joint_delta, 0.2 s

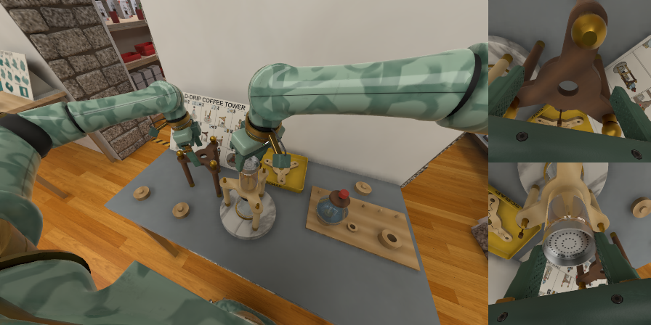R joints 117 -3 -102 89 123 -77 53, 436 130 1041, 14 22 -96, -85 53 0, 56. L joints 84 67 -79 101 119 -95 1, 491 348 950, 9 -18 -98, 87 49 -1, 98. Torso joints 313. Base. Head 22 46. Camera 151 30 1350, 64 26 -72, 37 -93 0

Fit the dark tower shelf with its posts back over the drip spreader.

R495500496503491505502488 L483493498494480521491500 B500500500
